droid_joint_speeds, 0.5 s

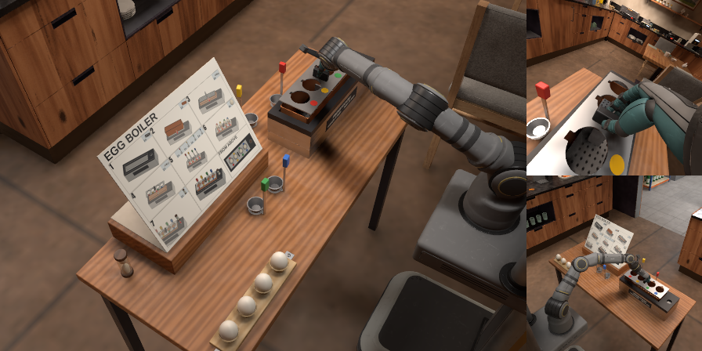R joints -22 57 -55 67 12 45 86, 644 -175 179, 37 0 -93, -1 -100 0, 9, tips 12 28 104, 18 49 105, 3 50 106. Torso joints 548. Base. Camera 108 962 1180, 35 -54 -77, -84 -54 -1

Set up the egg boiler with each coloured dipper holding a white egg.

[0.01, 0.05, 0.00, -0.08, -0.02, 0.10, 0.02, 1.00, 0.000, 0.000, 0.000, 0.000, 0.000, 0.000, 0.000, 0.000, 0.000, 0.000, 0.000, 0.000, 0.000]
